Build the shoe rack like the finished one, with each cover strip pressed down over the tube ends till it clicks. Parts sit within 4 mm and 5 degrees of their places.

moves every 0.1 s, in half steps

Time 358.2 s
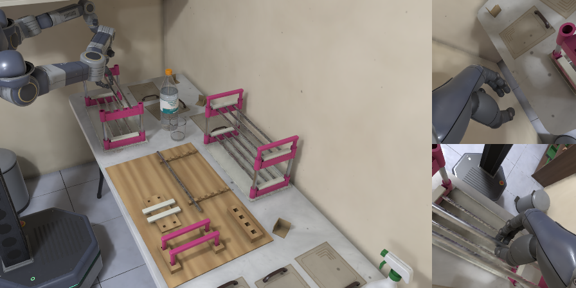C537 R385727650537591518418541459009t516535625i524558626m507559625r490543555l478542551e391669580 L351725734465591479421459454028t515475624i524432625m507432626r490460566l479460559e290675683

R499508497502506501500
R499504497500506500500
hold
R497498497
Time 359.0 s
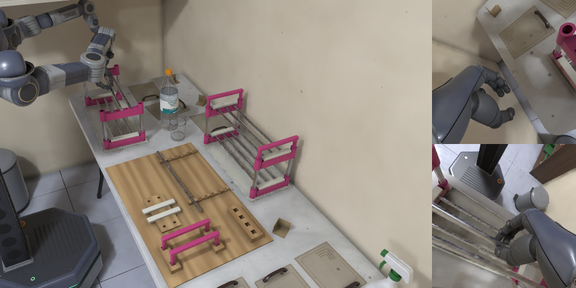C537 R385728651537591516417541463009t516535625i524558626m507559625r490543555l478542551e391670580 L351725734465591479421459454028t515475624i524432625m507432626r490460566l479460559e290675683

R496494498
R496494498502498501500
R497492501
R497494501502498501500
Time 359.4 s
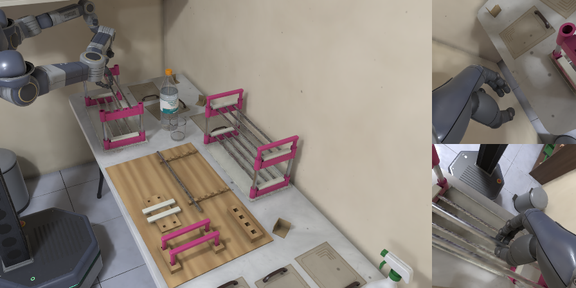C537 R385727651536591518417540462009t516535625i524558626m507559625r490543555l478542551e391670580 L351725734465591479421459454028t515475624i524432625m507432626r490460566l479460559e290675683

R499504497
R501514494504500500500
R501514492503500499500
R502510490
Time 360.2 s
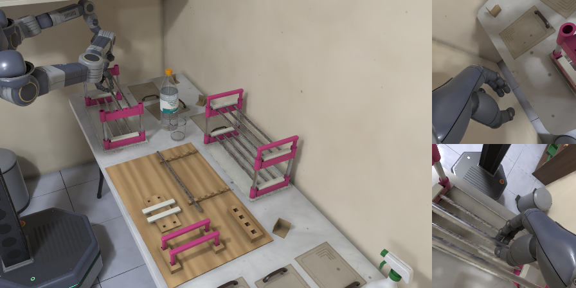C537 R385732651537591516418541460009t516535625i524558626m507559625r490543555l478542551e389672581 L351725735465591479421459454028t515475624i524432625m507432626r490460566l479460559e290675683

hold
hold
hold
R497504497t501507498i499496499m499497499
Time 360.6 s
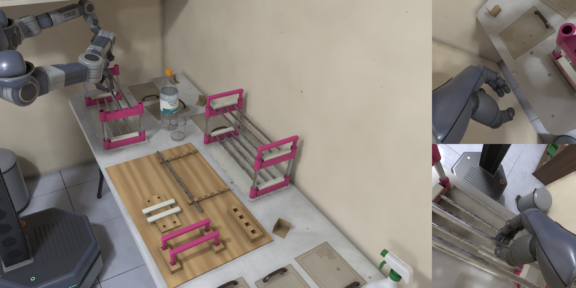C537 R385732651538591516418541460009t516535625i524558626m507559625r490543555l478542551e389672581 L351725734465591479421459454028t515475624i524432625m507432626r490460566l479460559e290675683

R496510498t500503500i500499500m500499500 L499494493501500498500
R499508497t500499500i500501500m500501500 L496482474502500495500
Rt500498500i500502500m500502500 L493470453506500492500
Rt500497500i500504500m500504500 L491474426508500486500
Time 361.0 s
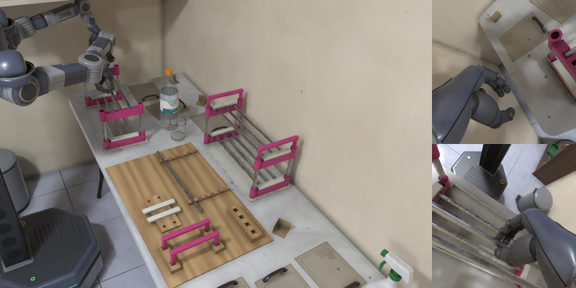C537 R385734651538591516418541460012t516533625i524559626m506560625r490543555l478542551e388672581 L351722730468593482420463453028t515475624i524432625m507432626r490460566l479460559e284677682

R498496495t500496500i500505500m500505500 L491484402511500481500
R497494497t500493499i500509499m500508500r500499504l500498503 L494490390512500479500e420546462
R499488497i499507499m500505500l501497505 L499492385511500481500e435542460
R500470496i499504499r500498507l501498506 L503494385510500483500e450544460
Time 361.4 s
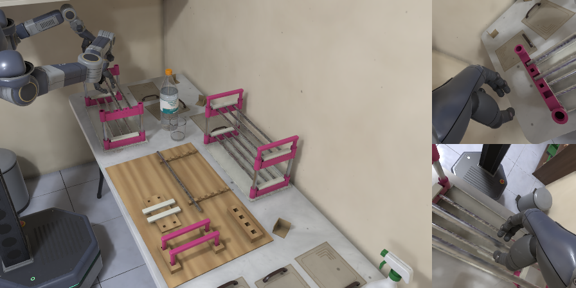C537 R385733651538591516418541460026t515527624i524567626m506567625r490542558l478540553e388672582 L350720708482598490416479450028t515475624i524432625m507432626r490460566l479460559e267686674

R502450490t500499500r500499503 L509494386508500482500e463542461
R511448476499508502500r500500502l500500504 L516494387507502484500e477538468
R520454461498516505500r500500502l500500502e544484471 L521494389508502486500e489534475
R531472441498524510500l500500502e561498451 L527496390508500488500e504532486
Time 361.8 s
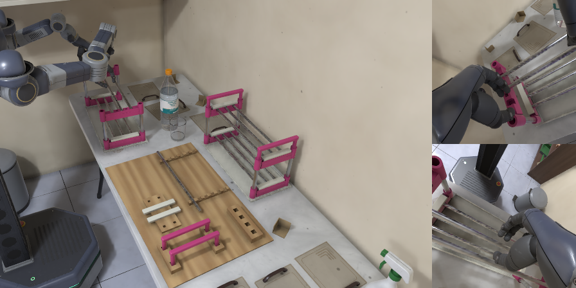C537 R388722645536592512414538467027t515526624i523568625m506568625r490541563l478539558e395668578 L354719681496600498414495449028t515475624i524432625m507432626r490460566l479460559e261695667

R537486427497532512500r500500502e571512433 L533498392505500489500e521526496
R540494419497534512500r500500502 L540498395504500491500e542520510
R541498418497534512500 L547498399503500493500e563514521
R541500418499536513500 L554496404502500495500
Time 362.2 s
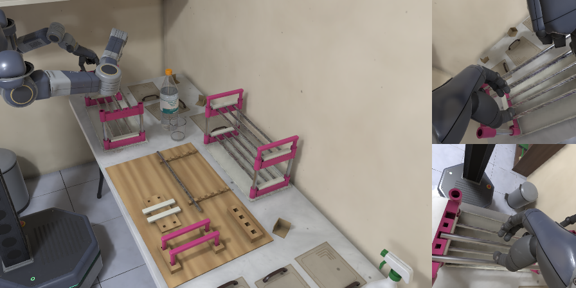C537 R396721628530595502405530490027t515526624i523568625m506568625r490541565l478540559e410672561 L364718659502600501414503449028t515475624i524432625m507432626r490460566l479460559e270699668

R541500418501536513500r500499501 L559496408
R544500417501534513500 L568498412
R544500417501534513500e529526406 L574498417499500502500e640490519
R542502416501536513500e522524402 L578496423498500504500e642482506
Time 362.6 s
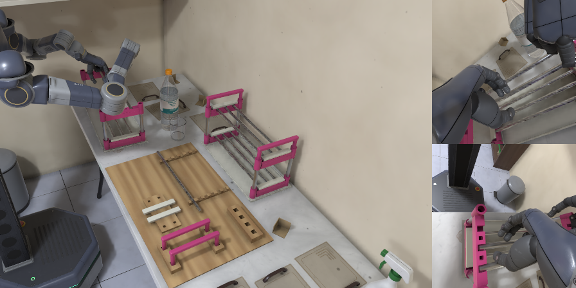C537 R406721610520598497403520516027t515526624i523568625m506568625r490540566l478540559e419679540 L379718641502600501414502449028t515475624i524432625m507432626r490460566l479460559e297699674

R542504416501536512500e514528401 L583496427498502505500e637480491
R541516418503534512500e502536402 L589496433495502506500e631478477
R540532419505534513500e490544404 L591498438494500508500e619476468
R540550421504532511500e478548407 L593498443493500510500e609472461
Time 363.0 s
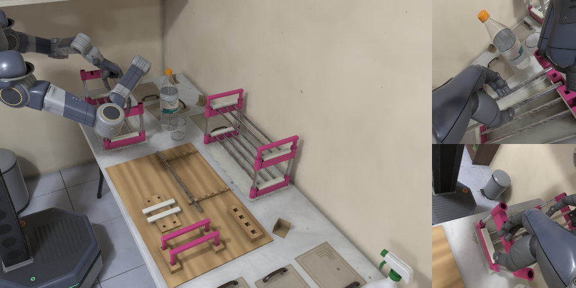C537 R415726592509599496409510541027t515526624i523568625m506568625r490540566l478540559e419687517 L399718628496600498414495449028t515475624i524432625m507432626r490460566l479460559e325694670

R539562423505532509500e470550414 L597496449492500512500e601470455
R535568426505530509500e462552419 L599498454492502514500e593468449
R534570428505530509500e456550428 L601502460490502513500e584466444
R534572428507530508500e452546437 L601510466490500513500
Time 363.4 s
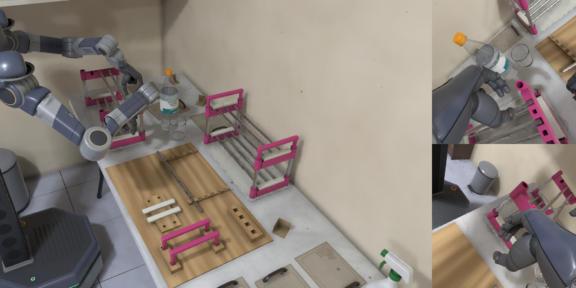C537 R423742576502600499421502561027t515526624i523568625m506568625r490540566l478540559e411698499 L421718618484598491415482450028t515475624i524432625m507432626r490460566l479460559e346687659

R534572428507530508500e449542442 L596518471490500513500
R535570426507530508500e450538451 L575526479492500512500
R536568429507530508500e450534460 L549530489495500506500
R534568430506530505500e452532470 L522522499
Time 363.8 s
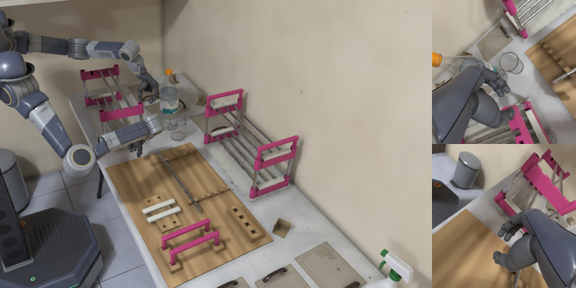C537 R431757560496600505438493578027t515526624i523568625m506568625r490540566l478540559e399707487 L435724613476596486417472451028t515475624i524432625m507432626r490460566l479460559e358682646

R529568434506528505500e457528479
R521560453505520502500e471520491 L497500503
R513548471504512502500e485512500 L497500501500500500500
R504528486500506500500 L497500501
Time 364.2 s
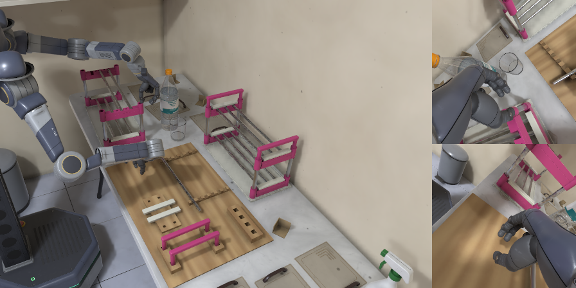C537 R435769552494599510448489585027t515526624i523568625m506568625r490540566l478540559e392712485 L436724614476596486417473451028t515475624i524432625m507432626r490460566l479460559e358683646

hold
R497498501
hold
hold
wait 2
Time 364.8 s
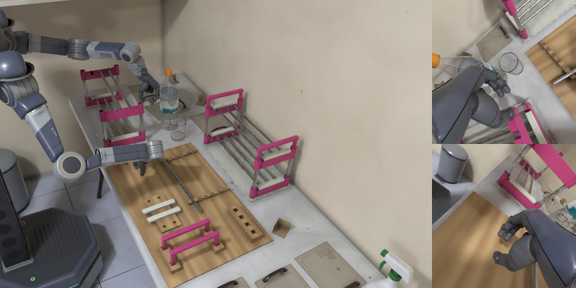C537 R435770551495599509449489585027t515526624i523568625m506568625r490540566l478540559e392712485 L436724614476596486417473451028t515475624i524432625m507432626r490460566l479460559e358683646

R498496505 L497500503
hold
L497498503
hold
hold
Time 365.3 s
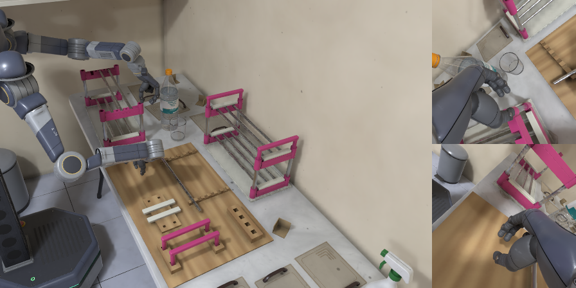C537 R435770552495599509449489585027t515526624i523568625m506568625r490540566l478540559e392712485 L436724614476596486417473451028t515475624i524432625m507432626r490460566l479460559e358683646

B500499500
B500494500
B500485500
B500475500
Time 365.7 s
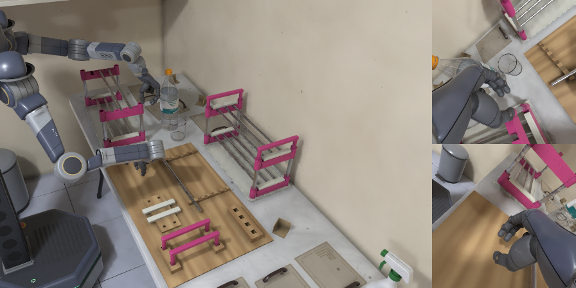C537 R436770550495599509449490585027t515526624i523568625m506568625r490540566l478540559e393712482 L437724612477596486417473451028t515475624i524432625m507432626r490460566l479460559e359683644

B500465500
B500456500
B500450500
R499500497 B500445501
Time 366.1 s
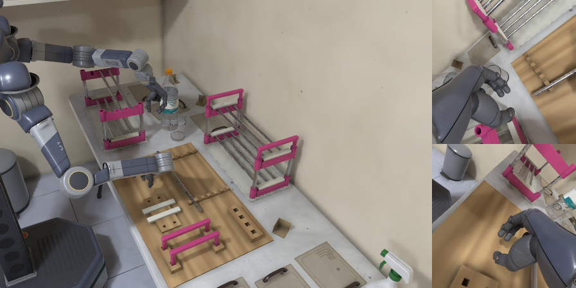C537 R447770531495599509449489585027t515526624i523568625m506568625r490540566l478540559e403712467 L448724593476596486417473451028t515475624i524432625m507432626r490460566l479460559e368683628

B500442501
B499440500
B499441500
B500442500
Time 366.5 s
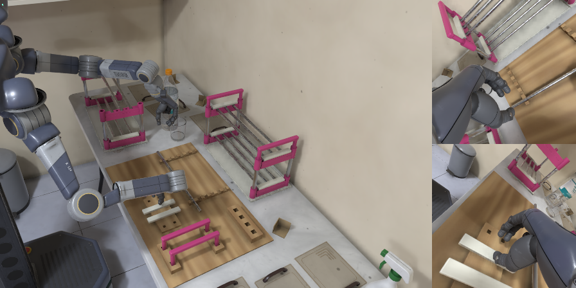C537 R460770509495599509449489585027t515526624i523568625m506568625r490540566l478540559e415712444 L461724571476596486417473451028t515475624i524432625m507432626r490460566l479460559e381683606

B500446500
B500451500
B500458501
B500466501
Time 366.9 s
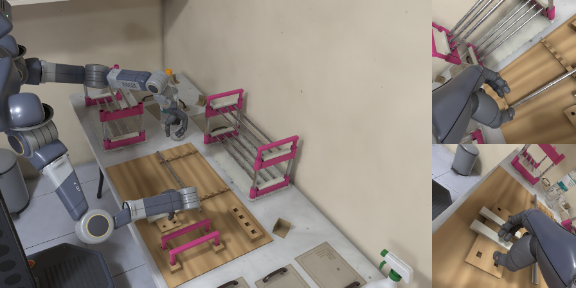C537 R471770491494599510449489585027t515526624i523568625m506568625r490540566l478540559e427712426 L471724553476596486417473451028t515475624i524432625m507432626r490460566l479460559e392683587

B500475500
B500485500
B500494500
hold
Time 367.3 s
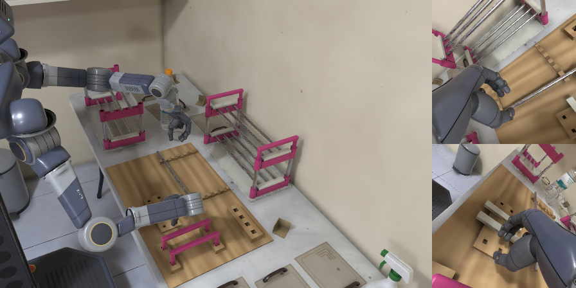C537 R474770486494599509449489585027t515526624i523568625m506568625r490540566l478540559e430712419 L474724549476596486417473451028t515475624i524432625m507432626r490460566l479460559e395683581

hold
hold
hold
hold
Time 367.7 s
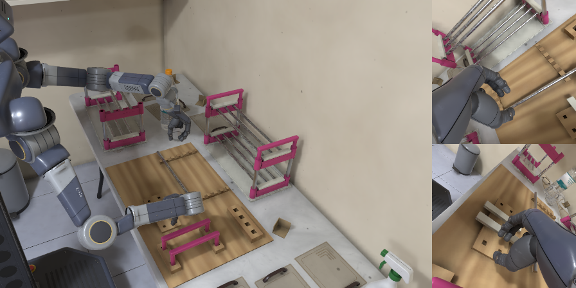C537 R473770487495599509449489585027t515526624i523568625m506568625r490540566l478540559e430712419 L473724549476596486417473451028t515475624i524432625m507432626r490460566l479460559e395683581

hold
hold
hold
L497526501
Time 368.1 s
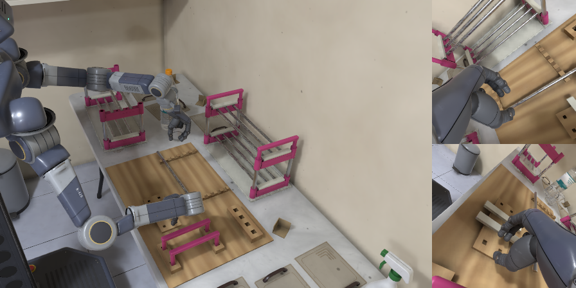C537 R473770487495599509449489585027t515526624i523568625m506568625r490540566l478540559e430712419 L474724549476596486417473451028t515475624i524432625m507432626r490460566l479460559e395683581

L498554499
L499580497
L499594497
L498604499e489538486
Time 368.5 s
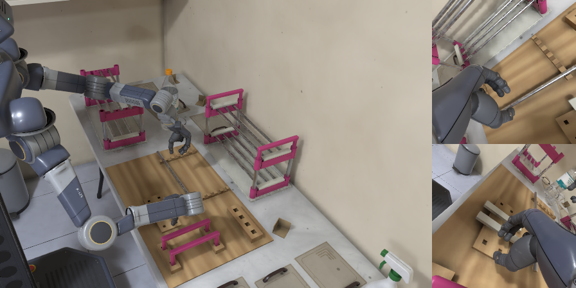C537 R473770487495599509449489585027t515526624i523568625m506568625r490540566l478540559e430712419 L474740548476596486417472451028t515475624i524432625m507432626r490460566l479460559e394690578

L498604499
L498602499
L496596498
L498578499
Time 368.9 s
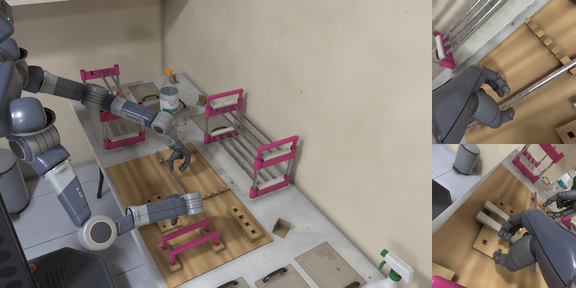C537 R473770487495599509449489585027t515526624i523568625m506568625r490540566l478540559e430712419 L474765548476596486417472451028t515475624i524432625m507432626r490460566l479460559e392698574

L498556499
L497528501
hold
hold
hold
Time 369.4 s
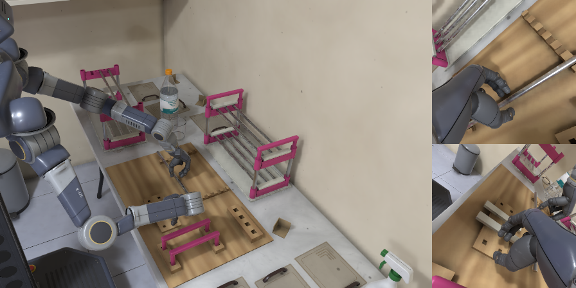C537 R473770487495599509449489585027t515526624i523568625m506568625r490540566l478540559e430712419 L474771548476596486417473451028t515475624i524432625m507432626r490460566l479460559e391701571

L501510503t500497500i500504500m499505500
L503522503t500496500i500505500
L501528503i500505500m500506500
L498524499t500497501i500505500m500506500
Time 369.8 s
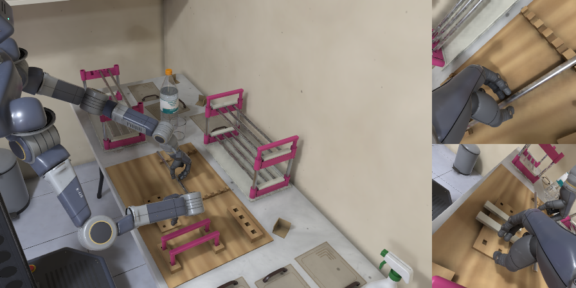C537 R473770487495599509449489585027t515526624i523568625m506568625r490540566l478540559e430712419 L475775548476596486417472451020t515471624i524437625m506437626r490460566l479460559e392701569

L497514501t500497501i500505500m500506500
L497504501t500496500i500505500m500506500
Lt500494500i500505500m500506500
Lt500494500i500505500m500506500
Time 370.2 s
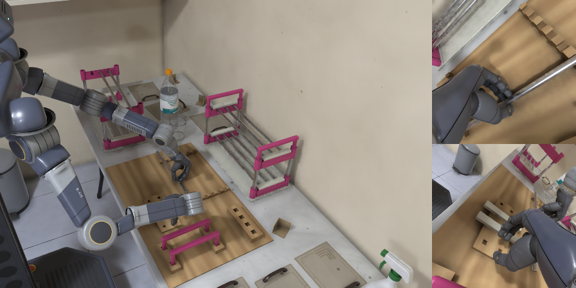C537 R473770487495599509449489585027t515526624i523568625m506568625r490540566l478540559e430712419 L475777548476596486417473451011t515468625i524442626m506443626r490460566l479460559e392702568

Lt500499500m500500499
Lt500494498i499502499m500504498
Lt501489496i499504498m500506497r500500497l500500498
hold
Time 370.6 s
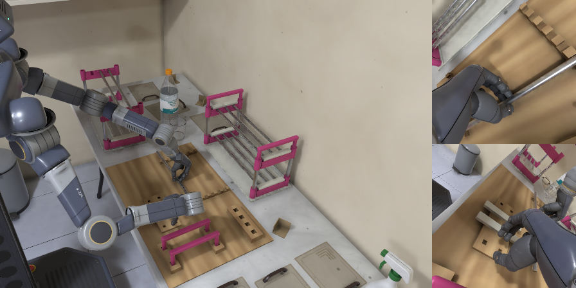C537 R473770487495599509449489585027t515526624i523568625m506568625r490540566l478540559e430712419 L475777548476596486417473451010t515468625i524443626m507443626r490460566l479460559e392702568

Lr500500497l501500497
Lm499506497r500500497
Lr500500497l501499498
Lr500500497l500500498
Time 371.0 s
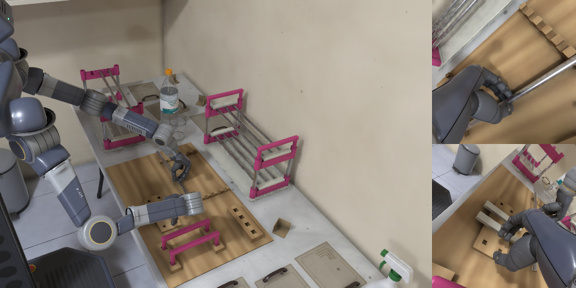C537 R473770487495599509449489585027t515526624i523568625m506568625r490540566l478540559e430712419 L475777548476596486417473451009t515467625i524443626m507444626r490460562l479460556e392702568

hold
L497492501r500500497l500500498
L495470502e502488516
L494442504e500480529
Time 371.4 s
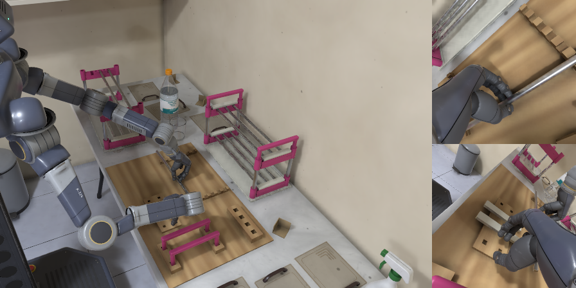C537 R473770487494599509449489585027t515526624i523568625m506568625r490540566l478540559e430712419 L475774548476596486417473451009t515467625i524443626m506444626r490460559l479460553e392701570

L484416515501500498500r500499498l500499498
L474400523502502496500
L469394530502502495500
L466394531502502495500i499505498r499499499l500499499e478478554
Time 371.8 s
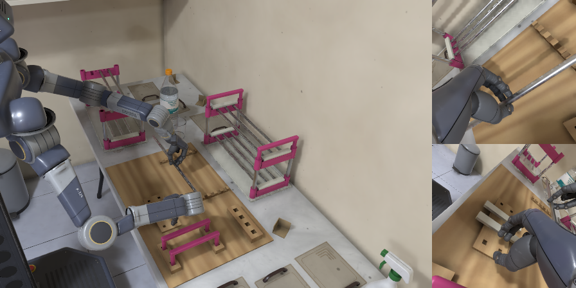C537 R473770487495599509449489585027t515526624i523568625m506568625r490540566l478540559e430712419 L471757552479597487416475451009t515467625i524443626m506444626r491459557l478459552e387698581

L466396531504502495500e480472550
L466396531505502494500e481470546
L465394530503502493500r500498499e481470542
L464396532503502493500e480470539
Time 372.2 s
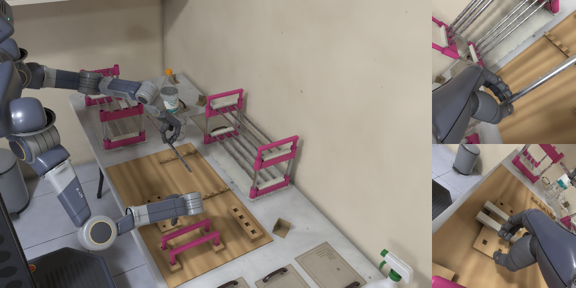C537 R473770487494599509449489585027t515526624i523568625m506568625r490540566l478540559e430712419 L465735558484598491415481451009t515467625i524444625m506444626r490458556l478458551e382692592

L459404538506504492500e473474540
L450420548508504488500e458482545
L435448561507504485500e431502550
L421474572509504484500e407520550
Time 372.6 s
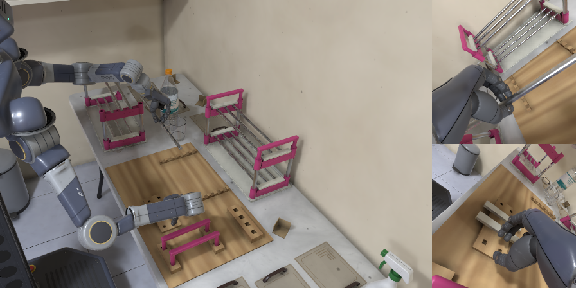C537 R474770487494599509449489585027t515526624i523568625m506568625r490540566l478540559e430712419 L454716570493600496412492453009t515467625i524444625m506444626r490457555l478458551e372689602

L417490577508504488500e395528543
L419498578503502493500e392526530
L419504578e394522520
L419504578e396520512
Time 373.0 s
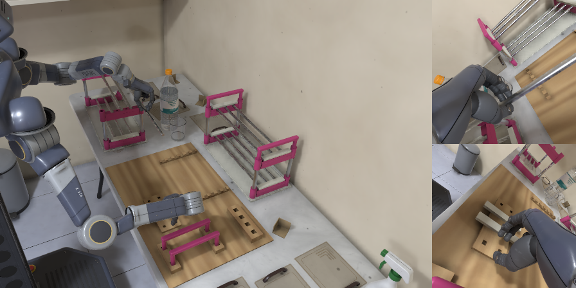C537 R473770487495599509449489585027t515526624i523568625m506568625r490540566l478540559e430712419 L436715587500600500411500455009t515467625i524444625m506444626r490457555l478458551e348695609

L421504578500500500500e397518504
L421504578e399516496
L420504580
L420504580
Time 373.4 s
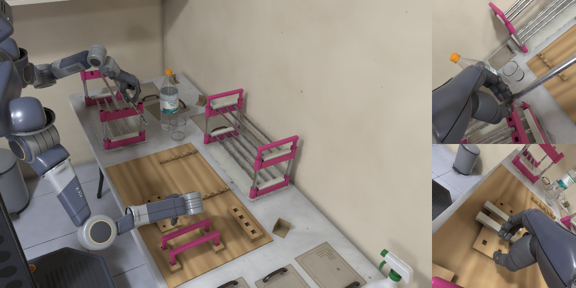C537 R473770487495599509449489585027t515526624i523568625m506568625r490540566l478540559e430712419 L419716604500600500411500455009t515467625i524444625m506444626r490457555l478458551e326699608

L421504578
L419506578e422506474
L419506578e428500474
L421504578e439500475
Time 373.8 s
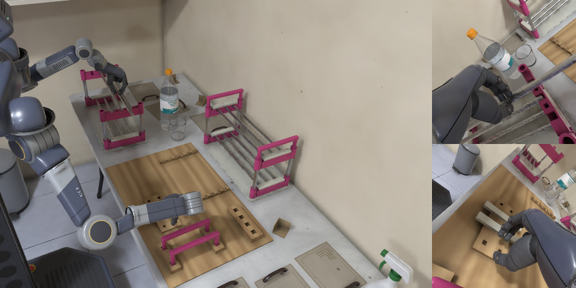C537 R473770487495599509449489585027t515526624i523568625m506568625r490540566l478540559e430712420 L404717619500600499411500455009t515467625i524444625m506444626r490457555l478458551e309701602

L421506578502500501500e451502473
L422510577e457502474
L422518575e463504475
L427524570e472504479
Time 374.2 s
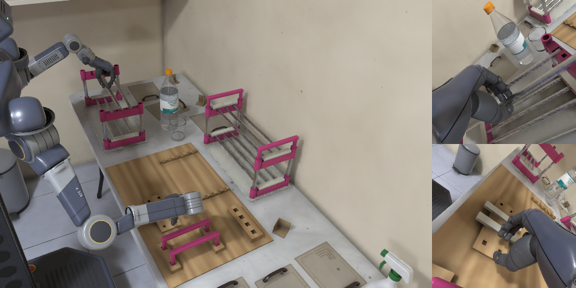C537 R473770487495599509449489585027t515526624i523568625m506568625r490540566l478540559e431712420 L385720638500600500411500455009t515467625i524444625m506444626r490457555l478458551e299702596

L446530552e482508481
L466534531e491510485
L485522513
hold
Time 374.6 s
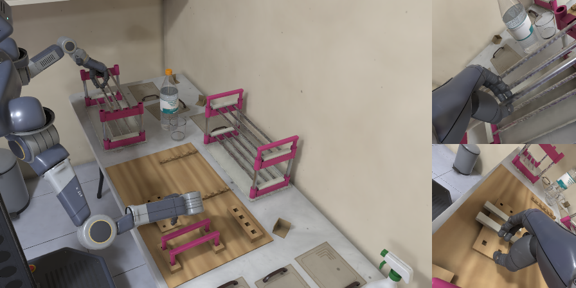C537 R473770487495599509449489585027t515526624i523568625m506568625r490540566l478540559e431712420 L377727647500600500411500455009t515467625i524444625m506444626r490457555l478458551e296703593

L499498497
hold
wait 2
L499498497
hold
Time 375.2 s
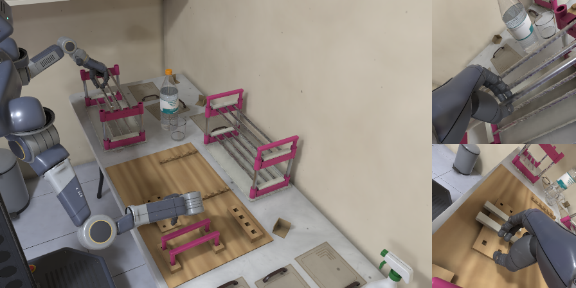C537 R473770487495599509449489585027t515526624i523568625m506568625r490540566l478540559e431712420 L377727647500600500411500455009t515467625i524444625m506444626r490457555l478458551e296703592

L500498496
hold
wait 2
L500498500
L500498500502502501500
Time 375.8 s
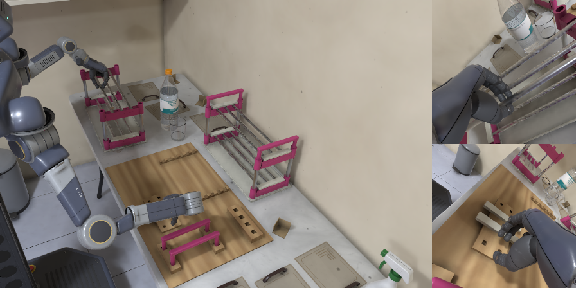C537 R473770487495599509449489585027t515526624i523568625m506568625r490540566l478540559e431712420 L377727646500600500411500455009t515467625i524444625m506444626r490457555l478458551e296704592

L498498499504504502500
L498502499505504502500
L498510499505502502500
L500516496504500502500
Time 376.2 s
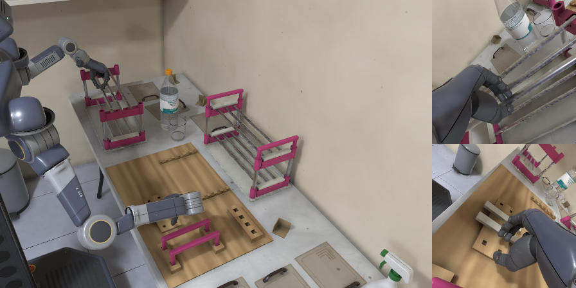C537 R473770487495599509449489585027t515526624i523568625m506568625r490540566l478540559e431712420 L377728647498600503410500457009t515467625i524444625m506444626r490457555l478458551e296704592

L501514492
L501510492
L500510496495500496500
L498512499494500495500
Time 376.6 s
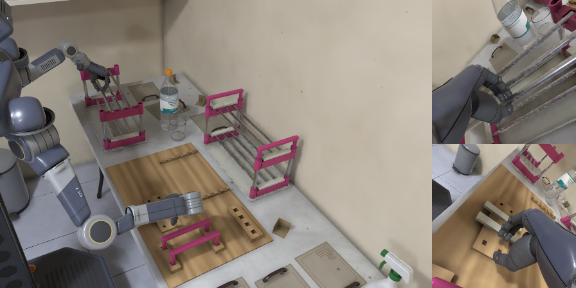C537 R473770487495599509449489585027t515526624i523568625m506568625r490540566l478540559e431712420 L377730646498600504410500457009t515467625i524444625m506444626r490457555l478458551e296706590

L498508499495500498500
hold
hold
R499480497 L497506501t501493498i499503499m500504498
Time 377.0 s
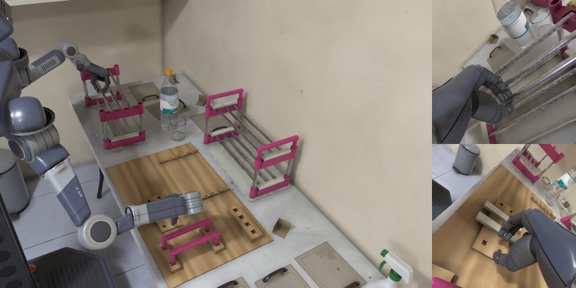C537 R473770487495599509449489585027t515526624i523568625m506568625r490540566l478540559e431712420 L377732646500600500410500457009t515467625i524444625m506444626r490457555l478458551e297706590

R499460497 L497512501t500498500i500501500m500501500
R498446499 Lt500501500i500499500m500499500
R498440499 L498500499t500502500i500498500m500498500
R499446497 Lt500503500i500496500m500496500
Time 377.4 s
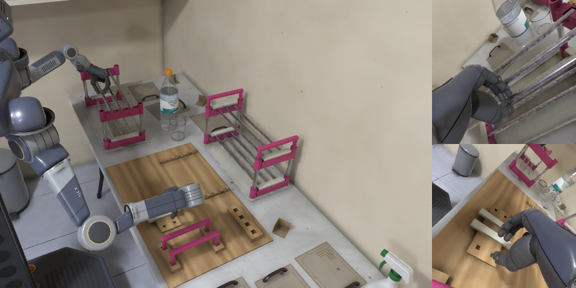C537 R473759487495599509449489585027t515526624i523568625m506568625r490540566l478540559e431710417 L377734646500600500410500457012t515469625i524442625m507443626r490457555l478458551e297707590

R498458499 L498498499t500504500i500495500m500495500
R497478501e507488494 L498494499t500506500i500491500m500490500r500502504l500502504
L499488497t500503500r500501503l500501503
L499478497r500502507l501502506
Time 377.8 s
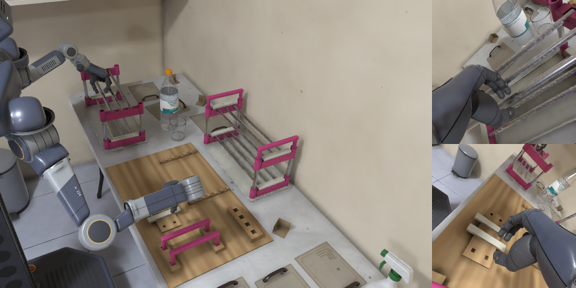C537 R473754487495599509449489585027t515526624i523568625m506568625r490540566l478540559e432708416 L377733646500600500410500457024t515474625i524435625m507436626r490458557l478459553e297707590

L499468497r500501503l500500503
L498466499r500503504l500500503
L498470499r500501503l500500502
L498480499r500500504
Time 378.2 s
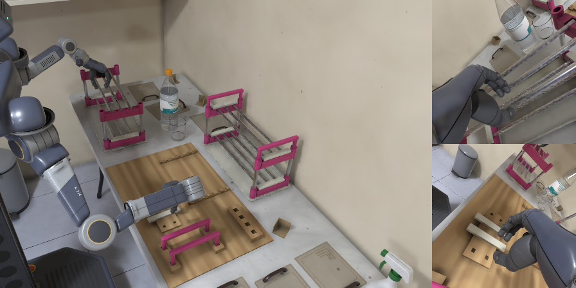C537 R473754487495599509449489585027t515526624i523568625m506568625r490540566l478540559e432708416 L377726646500600500410500457027t515474625i524432625m507432626r490461563l478460557e297704592

Lr500500502
Lr500499502l501500501
hold
Ll500501501
Ll500501501
R499500497
R500500496
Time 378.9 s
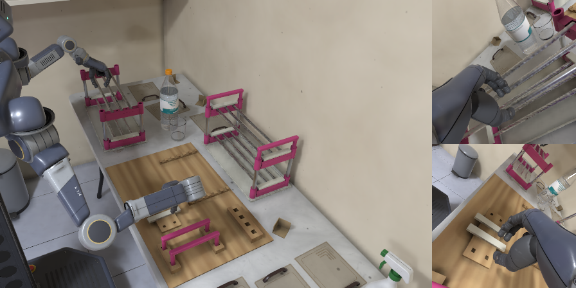C537 R473754487495599509449489585027t515526624i523568625m506568625r490540566l478540559e432708416 L377725646500600500410500457027t515474625i524432625m507432626r490460566l479461560e297704593

hold
hold
hold
B503497500
